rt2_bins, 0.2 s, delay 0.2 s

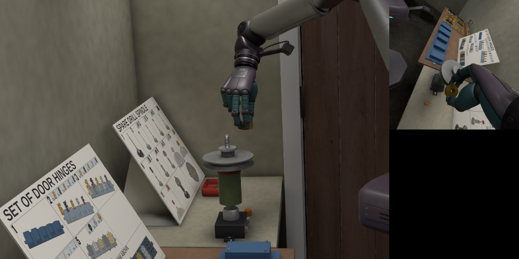R 530 90 251, 1 0 -100, -46 89 -1, 25, tips 15 26 124, 24 65 125, 6 66 125, -10 41 57, -22 42 51. Base. Camera -562 1080 559, 78 -59 -21, -61 -79 -7

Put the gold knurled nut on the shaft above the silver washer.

0 119 154 125 128 128 189 228 129 134 126 127 126 127 128 126 126 128 128 128 128 128 128 128 128 128
